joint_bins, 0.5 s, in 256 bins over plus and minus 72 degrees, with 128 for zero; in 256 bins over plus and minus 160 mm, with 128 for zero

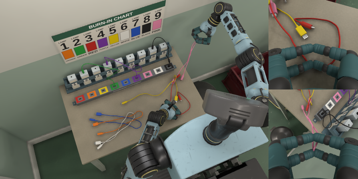R joints 68 34 -48 37 86 -99 -48, 582 -307 993, -10 50 -86, 70 65 30, 0, tips 19 -4 109, 19 6 110, -19 6 110, -19 -5 109. L joints -8 16 -43 107 28 -48 58, 332 -72 811, 27 -68 -68, -93 -37 0, 0, tips 19 5 109, 19 -6 109, -19 -6 107, -19 5 108. Torso joints 772. Base. Camera -32 303 2125, 39 -14 -91, -37 -93 -1

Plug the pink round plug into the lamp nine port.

129 129 129 129 129 126 129 0 128 128 128 128 128 128 128 128 128 128 128 128 128 128 128 128 128 128 128 0 128 128 128 128 128 128 128 128 128 128 128 128 128 128 128 128
